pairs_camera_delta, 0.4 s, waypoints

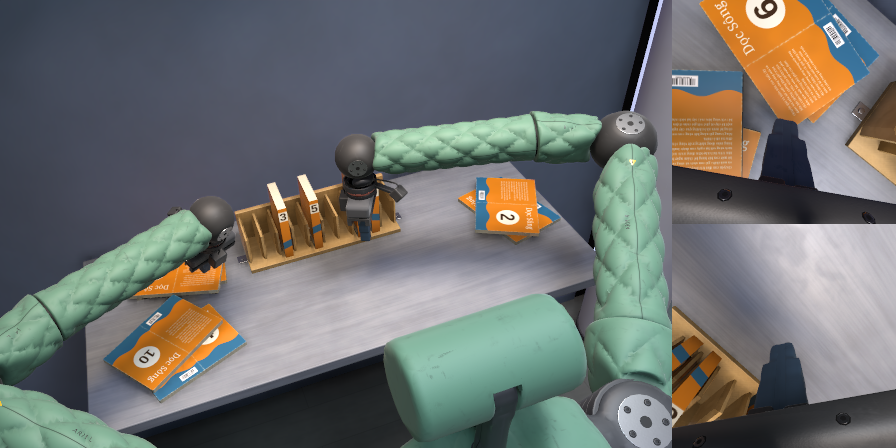R 65 23 1389, 11 75 65, -18 66 -73, 0. L -287 92 1390, -23 49 84, 71 -51 49, 0. Base. Camera 1067, -8 -75 -66

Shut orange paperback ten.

R: position x=-135 y=+73 z=-44 rotation rx=+0.5 ry=+6.6 rz=+5.7 | L: position x=-143 y=+52 z=-21 rotation rx=-13.3 ry=+2.8 rz=-17.2 | base forward=+0 left=+0 turn_left=+0.0
